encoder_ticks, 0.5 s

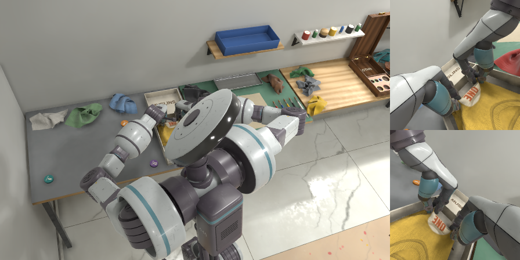R joints 33 68 -43 108 33 -39 50, 632 -400 49, 9 8 -99, 100 1 10, 0, tips 20 48 154, 30 65 155, 5 63 154. L joints 63 4 -72 80 27 -56 36, 665 -307 49, 1 -12 -99, -78 62 -8, 0, tips 21 -46 153, 31 -64 155, 4 -59 154. Torso joints 524. Base. Camera -303 412 1531, 43 -44 -78, -61 -79 10
2428,2816,1563,3272,2418,1601,2618,0,20,48,154,30,65,155,5,63,154,2770,2089,1225,2959,2350,1416,2461,0,21,-46,153,31,-64,155,4,-59,154,524,0,0,2048

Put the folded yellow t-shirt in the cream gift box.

2422,2806,1563,3263,2397,1605,2621,0,25,81,139,28,42,145,6,54,149,2763,2088,1224,2948,2340,1431,2459,0,25,-79,139,28,-42,144,7,-50,148,524,0,0,2048
